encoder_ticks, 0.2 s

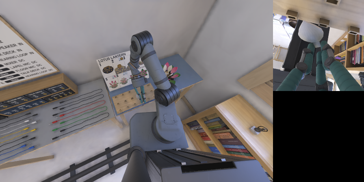R joints 5 -34 50 118 -8 70 106, 291 87 60, -71 -21 -67, 70 -35 -62, 17. Torso joints 691. Base. Head -4 61. Camera 5 165 759, 48 -3 -88, -7 -100 0
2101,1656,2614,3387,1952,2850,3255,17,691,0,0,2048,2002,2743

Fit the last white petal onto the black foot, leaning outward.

2142,1705,2557,3356,1885,2911,3312,13,691,0,0,2048,2001,2742
